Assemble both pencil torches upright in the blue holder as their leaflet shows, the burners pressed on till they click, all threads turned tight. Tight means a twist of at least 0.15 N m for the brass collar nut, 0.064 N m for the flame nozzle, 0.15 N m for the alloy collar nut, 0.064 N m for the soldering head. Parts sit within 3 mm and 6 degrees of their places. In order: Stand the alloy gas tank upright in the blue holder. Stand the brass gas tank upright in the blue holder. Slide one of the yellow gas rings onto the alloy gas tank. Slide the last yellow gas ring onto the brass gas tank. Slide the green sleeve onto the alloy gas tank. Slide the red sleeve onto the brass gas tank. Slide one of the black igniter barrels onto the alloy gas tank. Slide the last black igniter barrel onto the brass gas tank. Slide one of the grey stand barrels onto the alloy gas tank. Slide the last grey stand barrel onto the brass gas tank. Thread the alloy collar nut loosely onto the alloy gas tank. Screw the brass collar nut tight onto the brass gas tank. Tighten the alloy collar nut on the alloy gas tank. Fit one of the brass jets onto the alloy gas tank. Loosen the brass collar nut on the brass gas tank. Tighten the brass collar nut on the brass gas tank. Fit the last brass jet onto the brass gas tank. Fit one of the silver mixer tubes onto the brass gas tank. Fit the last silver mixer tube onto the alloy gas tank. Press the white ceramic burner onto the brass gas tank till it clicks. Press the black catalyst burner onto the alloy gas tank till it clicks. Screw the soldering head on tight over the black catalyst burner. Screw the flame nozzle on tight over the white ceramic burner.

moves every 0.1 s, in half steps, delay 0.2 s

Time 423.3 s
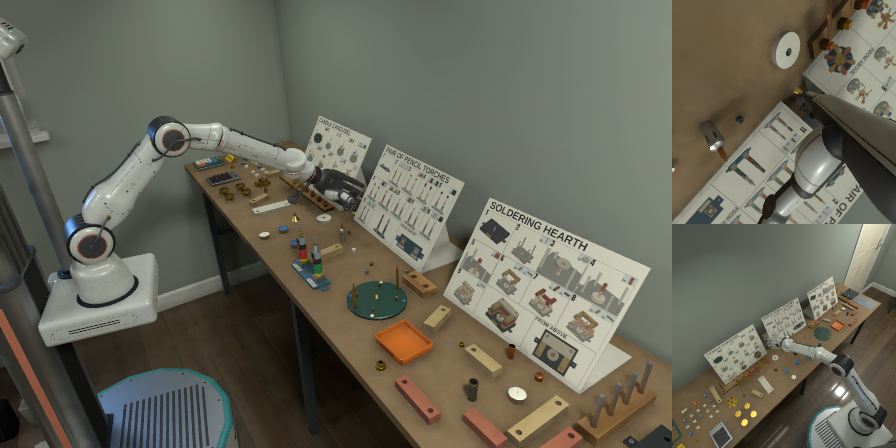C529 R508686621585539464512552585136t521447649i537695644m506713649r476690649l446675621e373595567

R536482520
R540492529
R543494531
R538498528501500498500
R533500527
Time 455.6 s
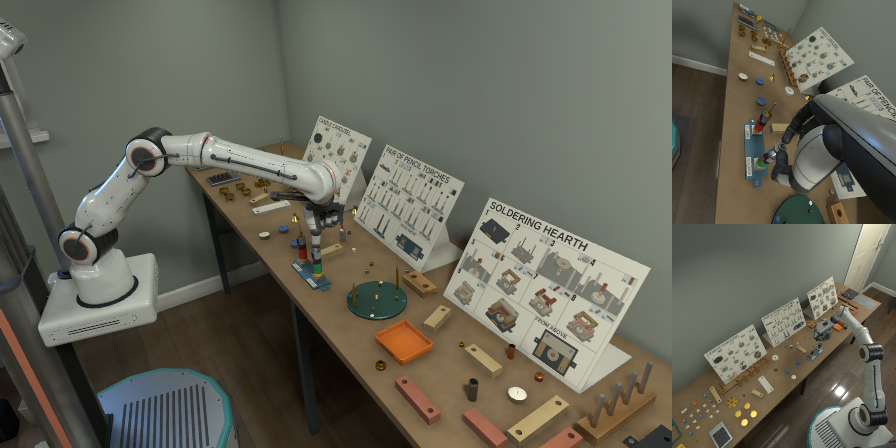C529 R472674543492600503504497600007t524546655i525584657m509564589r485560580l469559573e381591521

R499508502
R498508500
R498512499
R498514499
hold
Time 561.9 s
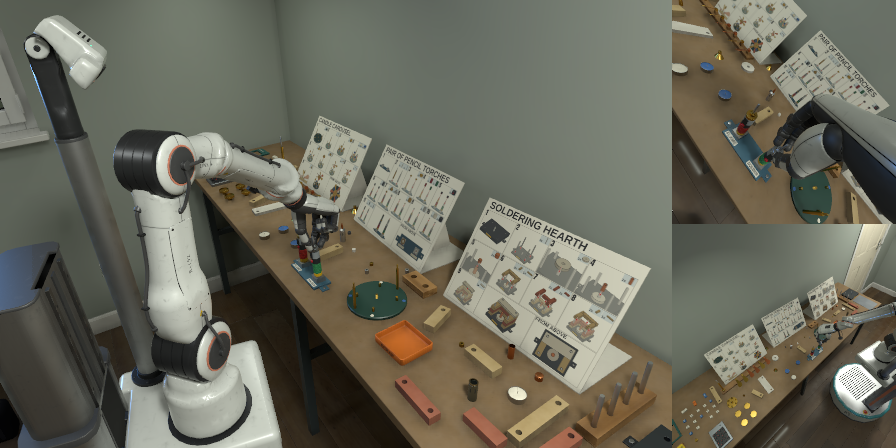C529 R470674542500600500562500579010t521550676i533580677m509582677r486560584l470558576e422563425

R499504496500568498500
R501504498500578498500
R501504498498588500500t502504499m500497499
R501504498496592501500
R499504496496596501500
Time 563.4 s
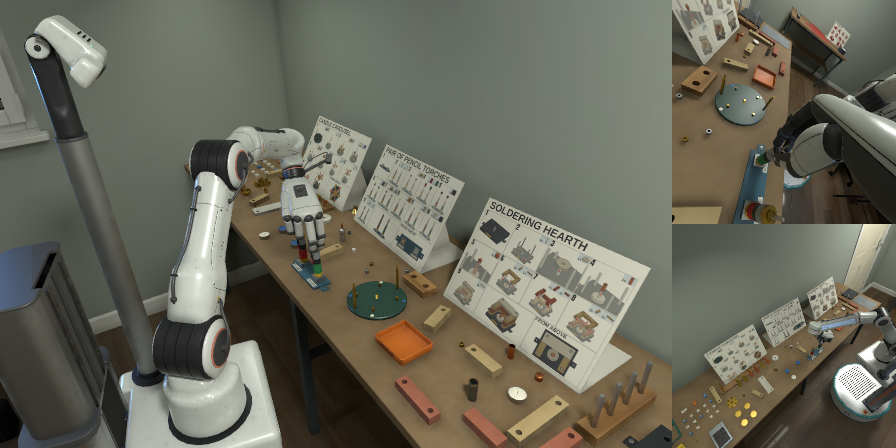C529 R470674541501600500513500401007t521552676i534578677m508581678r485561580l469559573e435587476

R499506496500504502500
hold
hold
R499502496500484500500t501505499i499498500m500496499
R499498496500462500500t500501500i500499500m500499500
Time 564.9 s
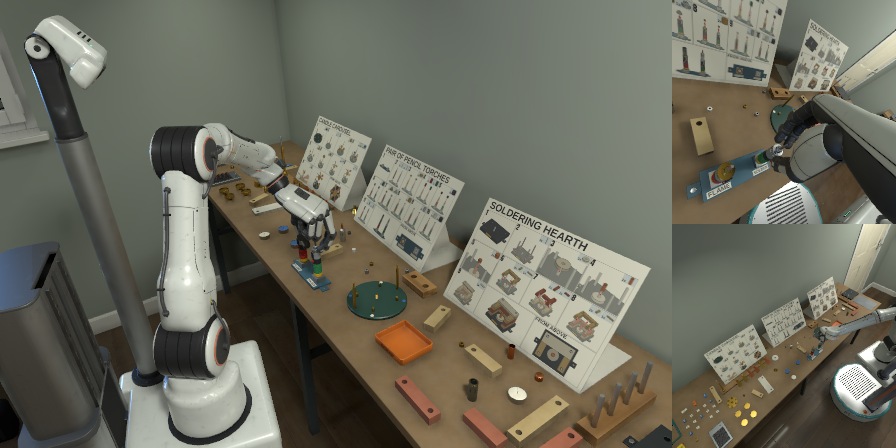C529 R470674542499600498599500488026t521542676i534589678m509589678r486557586l469555578e424567445

R499496496504420499500l500501504
R499496496504430499500r500500503l500501504
R501496498504436499500r500500503l500500502
R501496498502448500500r500500503
R501496498502458501500r500500503l501499501
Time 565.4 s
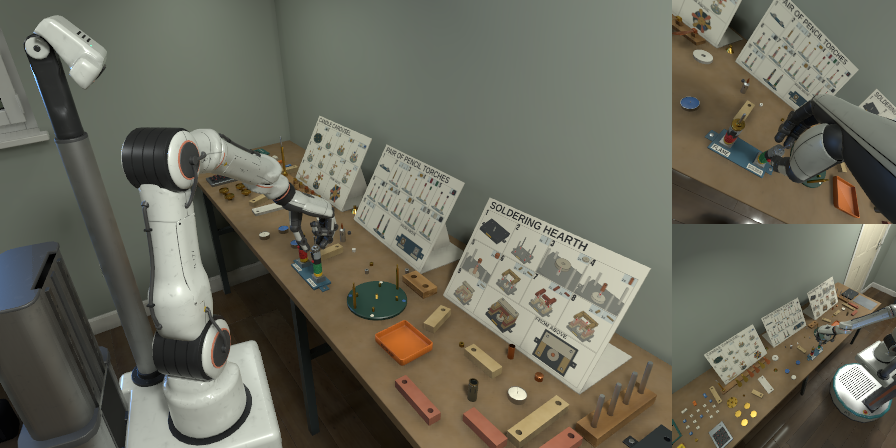C529 R470674542500600498579501561025t521543676i534589678m509589678r486557590l469557583e422564427

R501496498502462501500
R503498497502464500500
R501498498502466500500
R501498498502468501500
R503498497502470501500
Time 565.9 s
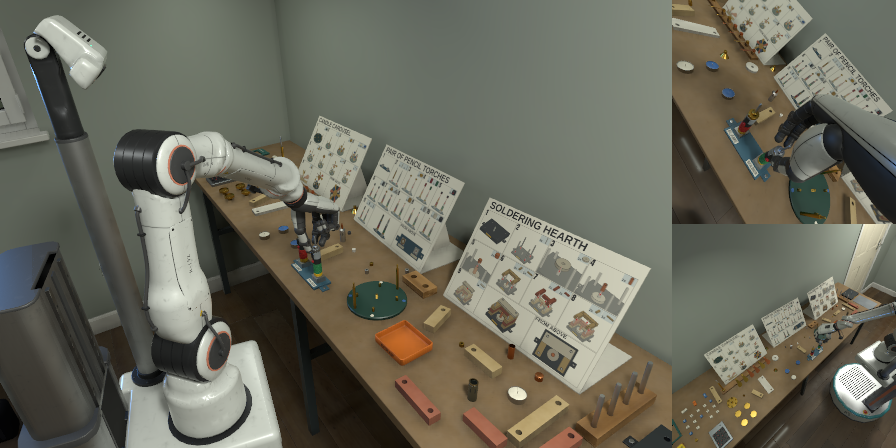C529 R470674542501600499549501587025t521543676i534589678m509589678r486557594l470556584e423564425

R503498497500468502500
R501498498500468500500
R500498498500466500500
R500498498500462502500
R501498498500458502500
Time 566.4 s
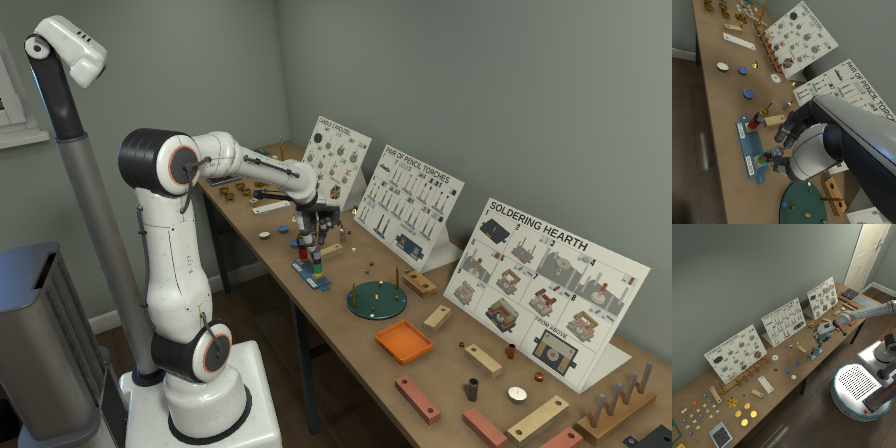C529 R470674542501600499521501598025t521543676i534589678m509589678r486557594l470556585e424564427

R501500498500456502500
R500500500500448502500
R500500500500438502500
R501500498500430502500
R501500498499418502500
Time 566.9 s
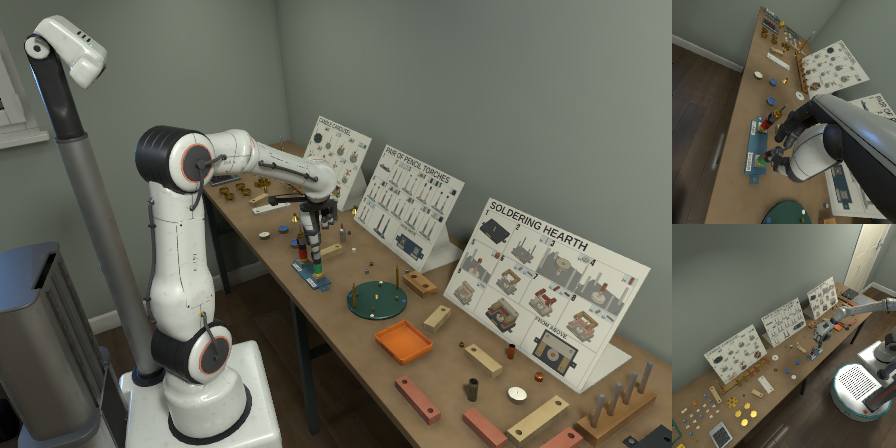C529 R470674542501600500476501597025t521543676i534589678m509589678r486557594l470556584e431565434

R502500500497412503500
R500502500497408503500
R500504498497408503500
R499504496496412501500
R500504498496422501500
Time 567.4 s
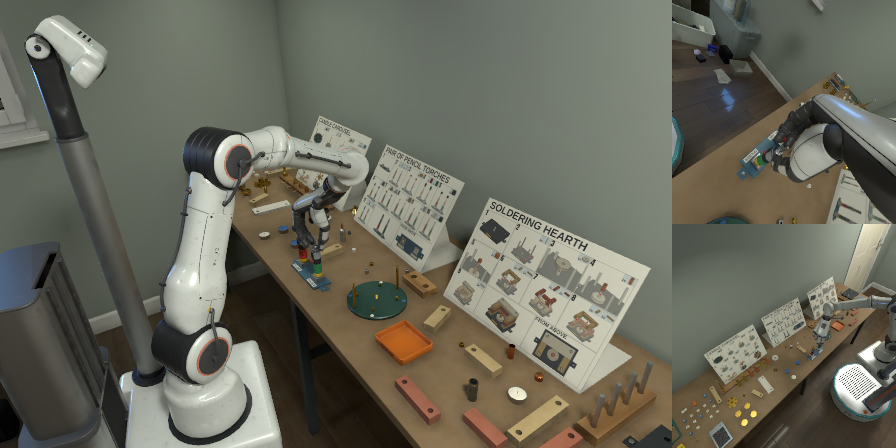C529 R470674542501600501413500549025t521543676i534589678m509589678r486557594l470556584e445574453

R500504498494444501500
R500504498494464501500
R499500496496484501500
hold
hold
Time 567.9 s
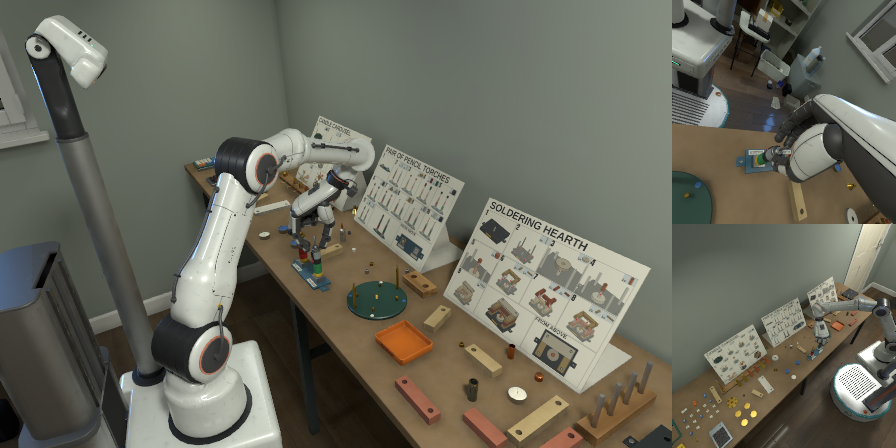C529 R470675542500600501400500495025t521543676i534589678m509589678r486557594l470556584e449582464

hold
Rt500503500i500498500m500495499
R500498498t500504500i500497500m500494499
Rt500504500i500497500
Rt500504500i500496500m500496500
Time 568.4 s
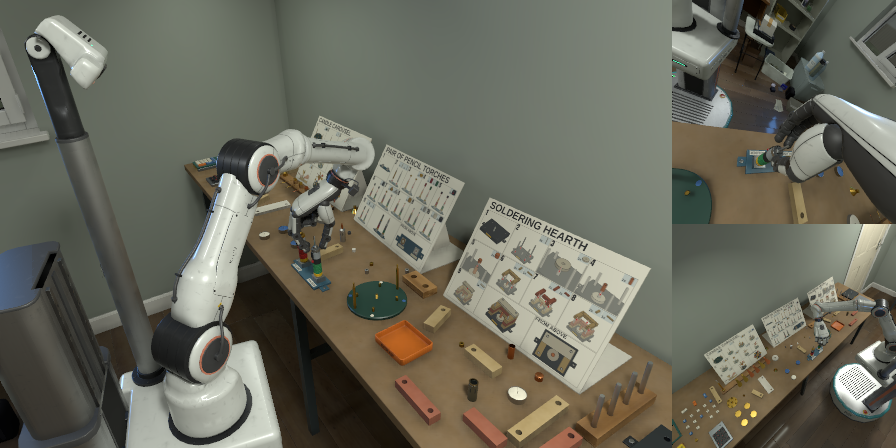C529 R470675542500600500400500496022t521544676i534588678m509587678r486557594l470556584e450583465

Rt500504500m500496500
Rt500499500i500496500
Rt500503499i499500500m500500499
Rt500507498i499499499m500500499r500500497l500500497
R500500498500504500500t501511497i499499499m500499499r500500496l501500496
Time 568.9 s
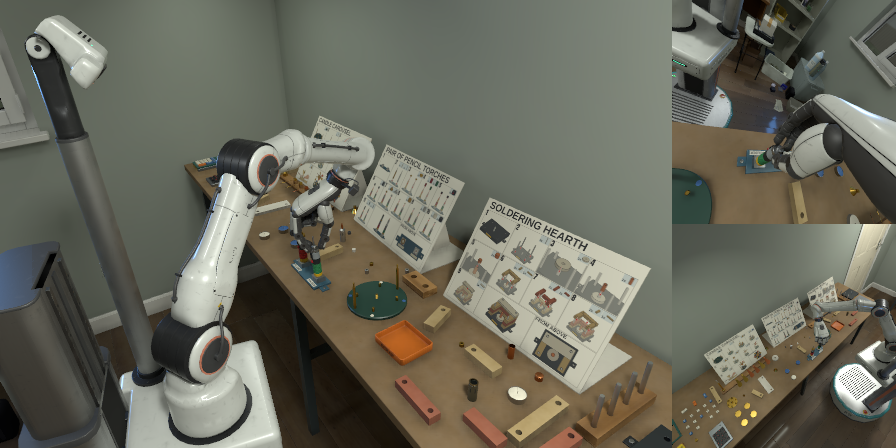C529 R470675542500600500400500496016t521546677i534584678m509581678r486557594l470556584e450583465

R500498498500520500500t501506499m500499500r500500496
R499498496500542500500i499497499m500498499r500500496l501501496
R499500496502564500500r500500496
R499500496502582500500r500501496l500501497
R499498496502590500500m500499500l500501498
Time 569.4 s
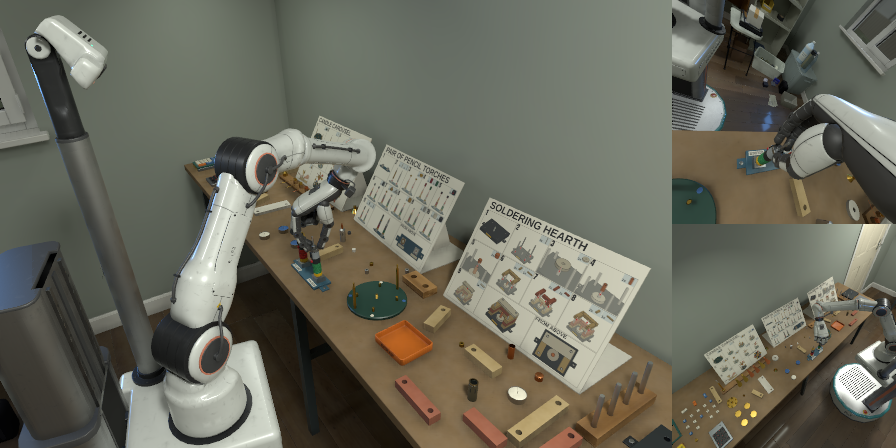C529 R470675542500600499402500518013t521549676i533585678m509582677r486557588l470556579e448578458

R499498496504594499500
R499500494504594499500r499502498
R499500494503588497500
R499498494503578497500
R499498494503568497500
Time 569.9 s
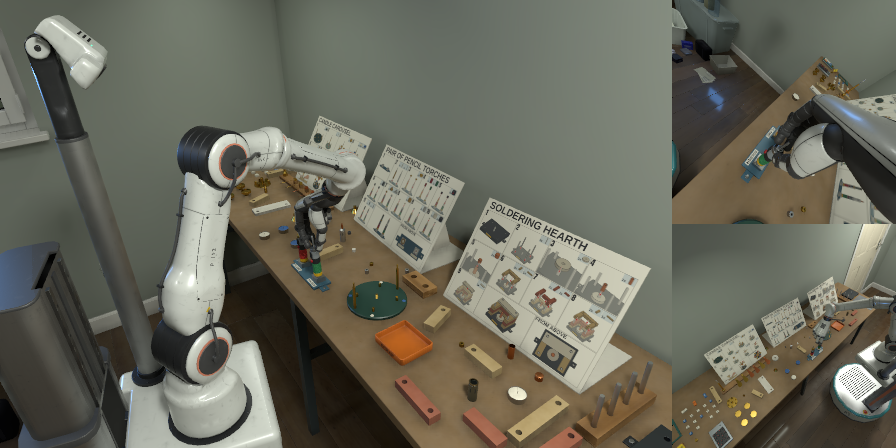C529 R470675542499600498442501581013t521549676i533585677m509582677r486558585l470558577e438569443

R499500496503562497500
R499500496503552497500
R499500496501544498500
R499500496501538498500
R498500499501536498500i500497500m500497500
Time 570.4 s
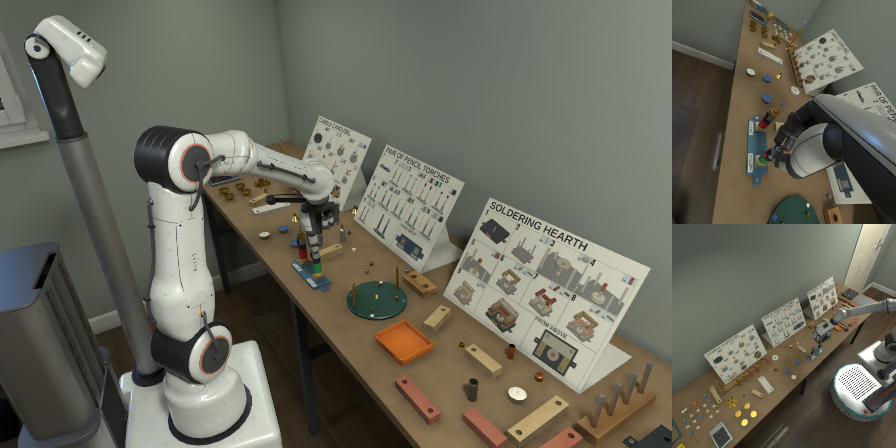C529 R470675542499600499502501600013t521549676i533585677m509582677r486559584l469558577e427564430

R498500499501534498500
R498500499500532498500
R497500497500530498500
R499502496500530498500t501506499m500497499
R500502498500530500500
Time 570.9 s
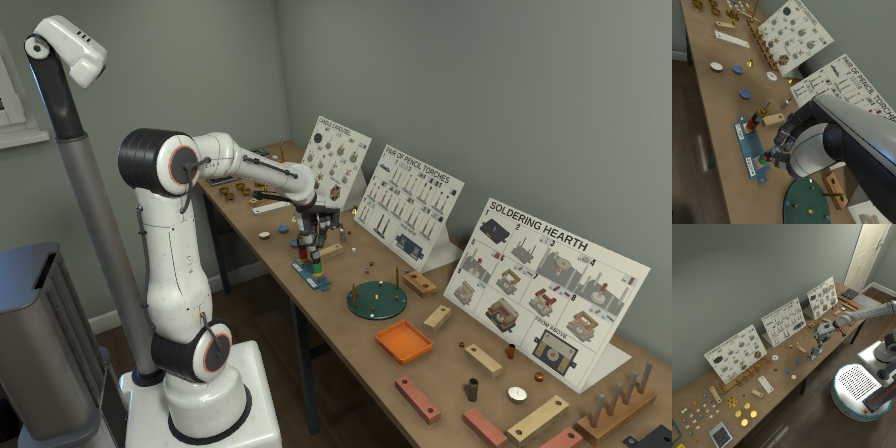C529 R470675542500600500538501593012t521550676i534584678m509581678r486559584l469558577e423564425

R500502498500532500500
R499502496500536498500
R499502496498540499500
R500502498498542500500
R500504498500552500500
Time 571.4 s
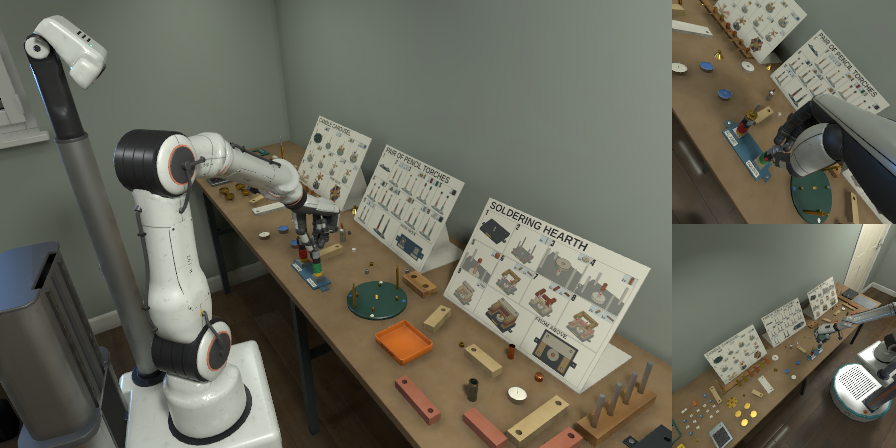C529 R470675542500600500565500576011t521551677i534584678m509581678r486559584l469558577e422564426

R501504498500568498500i500497499m500496498
R501504498498580499500
R500504498498588499500
R500504498498592499500
R501504498498594500500
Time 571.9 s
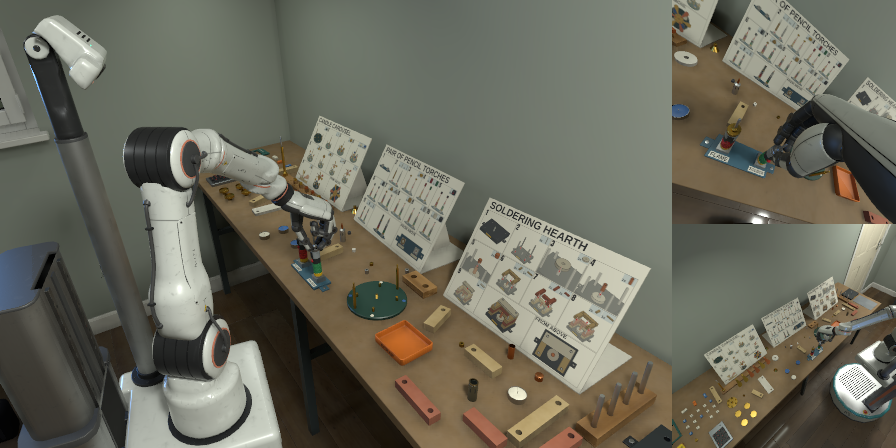C529 R470675542500600501595500532010t521551676i534583677m509581678r486559584l469558577e423565434

R501504496496594501500
R499504496497596503500
R500506498497594503500t501505499i499498500l501500499
R501506498496594501500t501506498r500501498l500500498
R501506498498592500500t501507498i499497499m500497499r500501497l500501497
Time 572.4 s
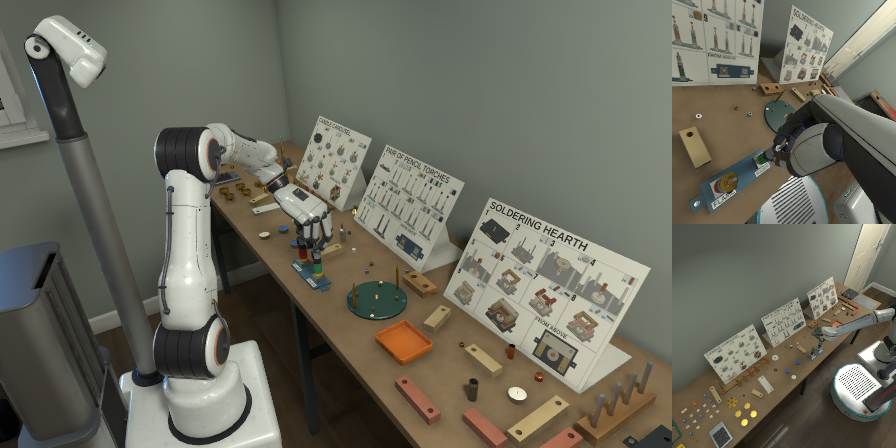C529 R470674541501600501580500439007t521552676i534582677m509579677r486559584l469558577e427575462

R499506496499588502500
R501506496499578504500t502506498i499496499r500501497l500501498
R501506498499556502500
R501506498499534502500
R499506496500516502500
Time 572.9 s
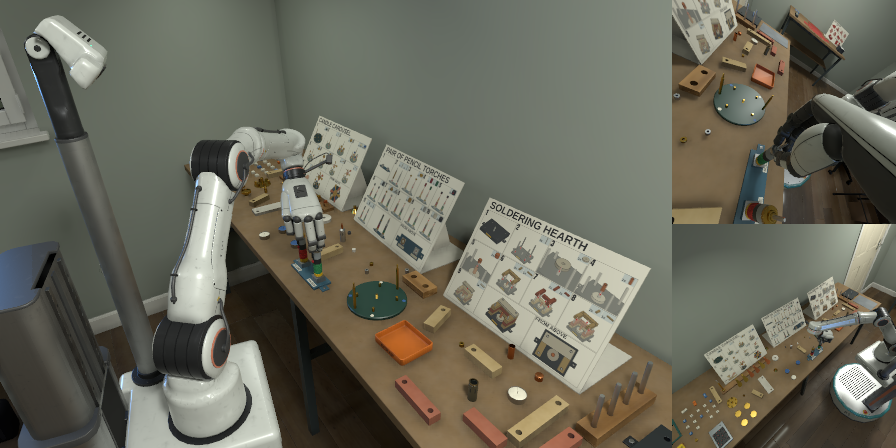C529 R470674541501600500517500402006t520553676i533581677m509579677r486560581l469559574e434585475

R499506496500504502500
hold
hold
R501502498500482500500t502504499i500498499m500498499
R501498496500462500500t500501500i500499500m500499500
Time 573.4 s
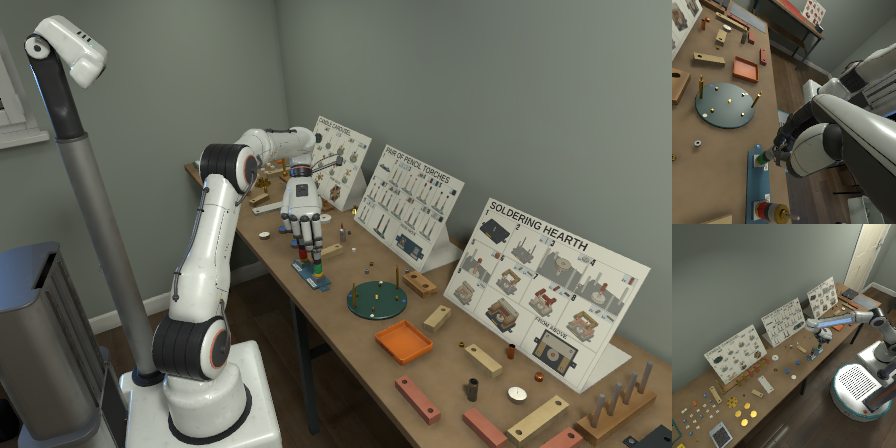C529 R470674541500600500502500400006t520553676i533581677m509578677r486561580l469559573e436588477

R499498496500440500500t500499500i500501500m500501500
R500498498500420500500t499498500i500501500m500503500
R500498498500410498500t499498500i500502500m500504500
R500496498500408498500t499498500i500503500m500504500
R498496499500406498500t500494500i500507500m500509501r500499502l501498503
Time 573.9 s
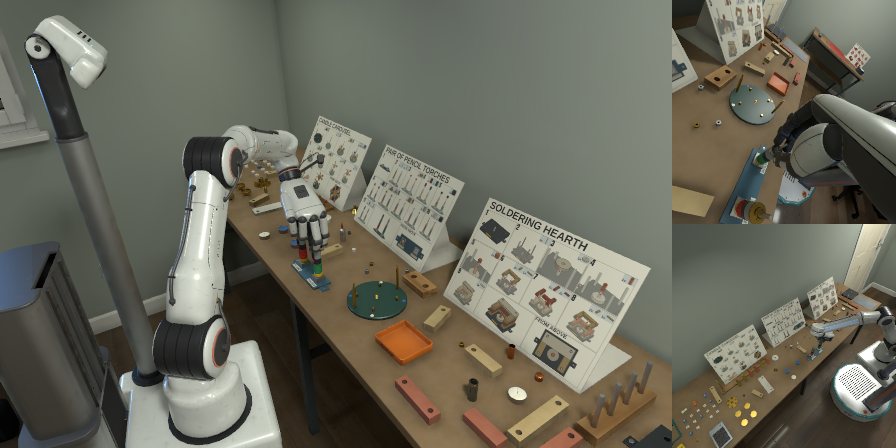C529 R470674541500600500559500419010t520550676i534583678m509580677r486561580l469559573e429579468

R498496499501406498500t501493500r500495505l501497504
R498496499501406498500t501495501r500497508l501498508
R500496498502404500500l501499506
R500496498502406500500r500500504l501499505
R499496496502408500500r500500503l501499503
